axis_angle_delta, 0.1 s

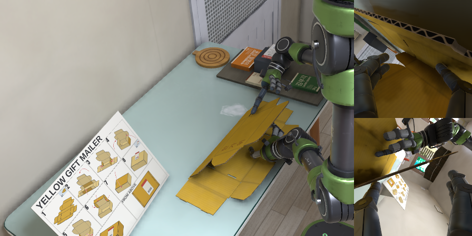R 427 -144 150, -21 97 -9, -56 -4 83, 126, tips 0 -73 146, 12 74 147, -12 74 147. L 396 -61 44, 63 -64 -44, 42 76 -50, 91, tips 0 54 146, 12 -53 147, -12 -53 147. Base. Camera -85 919 1114, 50 -57 -65, -82 -56 -14

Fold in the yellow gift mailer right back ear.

right position: 4.7 -0.6 2.4; rotation: -0.19 0.98 -0.08 6.3; thumb: 0.0 0.1 0.0; index: 0.0 0.0 0.0; middle: 0.0 0.0 0.0
left position: 0.0 0.2 -1.5; rotation: -0.46 0.89 -0.01 3.1; gripper: 11.0; thumb: 0.0 2.0 -0.4; index: 0.0 -0.1 -0.1; middle: 0.0 -0.1 -0.1
base: 0.0 0.0 0.0
